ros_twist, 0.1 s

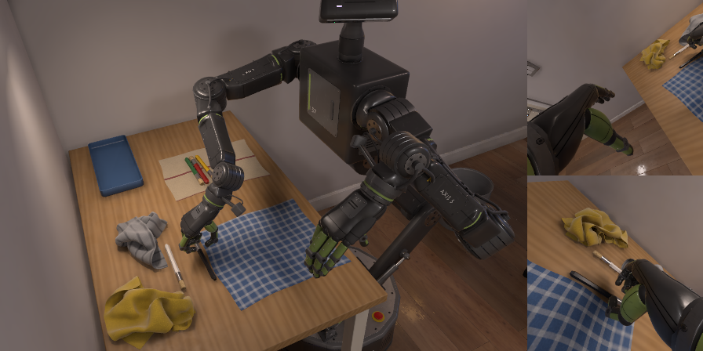R 518 94 813, 0 1 -100, 100 5 0, 12, tips 17 28 107, 17 66 108, 6 43 75, -10 40 66, -21 39 59. L 338 457 1065, 0 0 -100, -100 0 0, 96, tips 15 12 123, 21 -106 124, 4 -106 125, -13 -107 122, -28 -104 102. Base. Camera 677 915 1672, -31 -73 -60, -91 42 -4

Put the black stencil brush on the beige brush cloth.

right_twist: {linear: {x: 0.004, y: 0.005, z: -0.023}, angular: {x: 0.00, y: 0.00, z: 0.00}}
right_gripper: {position: 0.012}
right_thumb: {thumb_x: 0.000, thumb_y: 0.000, thumb_z: 0.000}
right_index: {index_x: 0.000, index_y: 0.000, index_z: 0.000}
right_middle: {middle_x: 0.000, middle_y: 0.000, middle_z: 0.000}
right_ring: {ring_x: 0.000, ring_y: 0.000, ring_z: 0.000}
right_little: {little_x: 0.000, little_y: 0.000, little_z: 0.000}
left_twist: {linear: {x: 0.000, y: 0.000, z: 0.000}, angular: {x: 0.00, y: 0.00, z: 0.00}}
left_gripper: {position: 0.096}
left_thumb: {thumb_x: 0.000, thumb_y: 0.000, thumb_z: 0.000}
left_index: {index_x: 0.000, index_y: 0.000, index_z: 0.000}
left_middle: {middle_x: 0.000, middle_y: 0.000, middle_z: 0.000}
left_ring: {ring_x: 0.000, ring_y: 0.000, ring_z: 0.000}
left_little: {little_x: 0.000, little_y: 0.000, little_z: 0.000}
cmd_vel: {linear: {x: 0.000, y: 0.000}, angular: {z: 0.00}}
